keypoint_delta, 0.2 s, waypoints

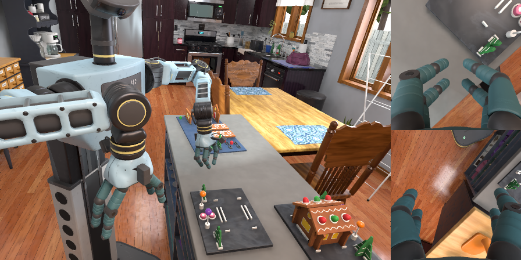R -102 363 370, 0 100 0, 66 0 75, 112, tips 19 -66 131, 19 66 131, -19 66 131, -19 -66 131. L 92 542 829, 17 98 -13, -59 -1 -81, 20, tips 19 18 131, 19 -18 131, -19 -18 131, -19 18 131. Base. Camera 653, 3 43 90, 100 -8 0

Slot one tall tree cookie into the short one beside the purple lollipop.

R500500500i500500500m500500500r500500500 L503498519511501513492501513t500500500i500500500m500500500r500500500 B500500500
